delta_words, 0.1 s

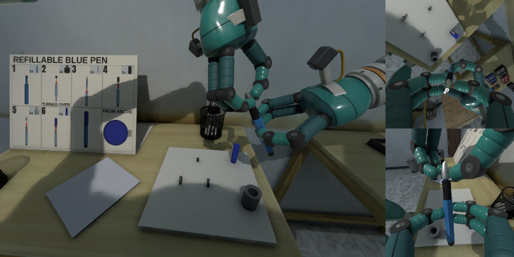R 114 138 217, -85 52 10, 12 -1 99, 9, tips 0 -15 130, 12 11 129, -12 11 130. L 97 85 218, 43 90 -12, 74 -27 62, 15, tips 0 17 129, 12 -15 130, -12 -16 131. Base. Head 6 32. Camera 297, 0 52 85, 100 0 0

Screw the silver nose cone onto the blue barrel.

R right 0 close 9t500508495i500493496m500494497 L ccw 2 open 1t500501500i500499500m500499500
